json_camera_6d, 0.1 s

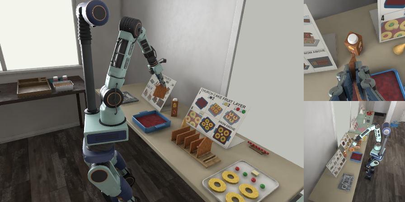R 84 -127 1452, 39 73 57, 53 33 -78, 7. Base. Camera 731, 3 -92 -38
{"arm": {"position": [0.084, -0.127, 1.452], "rotation": [0.758, -0.601, 0.254, 0.526, 0.332, -0.783], "gripper": 0.007}, "base": [0.000, 0.000, 0.000]}

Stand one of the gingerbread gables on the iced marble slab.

{"arm": {"position": [0.046, -0.141, 1.486], "rotation": [0.708, -0.680, 0.191, 0.532, 0.335, -0.778], "gripper": 0.000}, "base": [0.000, 0.000, 0.000]}
